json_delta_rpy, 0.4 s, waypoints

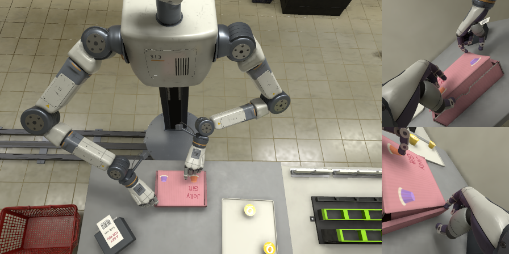R 498 -108 865, 15 13 -98, 72 67 20, 25, tips 15 19 124, 15 74 125, 6 44 74, -10 40 66, -21 39 59. L 397 54 899, 33 -13 -93, -89 28 -36, 30, tips 15 -17 124, 15 -78 125, 6 -44 71, -10 -40 63, -22 -39 57. Base. Camera 635 17 1987, -38 5 -92, 4 100 4

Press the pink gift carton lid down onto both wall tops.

{"right": {"position": {"x": 1.9, "y": -12.2, "z": 16.2}, "rotation": {"roll": -0.4, "pitch": 0.9, "yaw": -0.5}, "grip": 0.25, "thumb": {"thumb_x": 0.2, "thumb_y": -0.3, "thumb_z": 0.8}, "index": {"index_x": 0.3, "index_y": -0.3, "index_z": 0.7}, "middle": {"middle_x": -0.1, "middle_y": 0.0, "middle_z": 0.1}, "ring": {"ring_x": 0.0, "ring_y": 0.1, "ring_z": 0.6}, "little": {"little_x": 0.6, "little_y": -0.5, "little_z": 0.1}}, "left": {"position": {"x": 57.1, "y": 61.3, "z": 3.7}, "rotation": {"roll": 3.4, "pitch": 6.9, "yaw": -7.7}, "grip": 0.32, "thumb": {"thumb_x": 0.0, "thumb_y": 1.1, "thumb_z": 0.0}, "index": {"index_x": 0.0, "index_y": -0.8, "index_z": 0.0}, "middle": {"middle_x": 0.0, "middle_y": 0.0, "middle_z": 3.3}, "ring": {"ring_x": 0.1, "ring_y": 0.1, "ring_z": 3.4}, "little": {"little_x": 0.4, "little_y": 0.0, "little_z": 2.5}}}
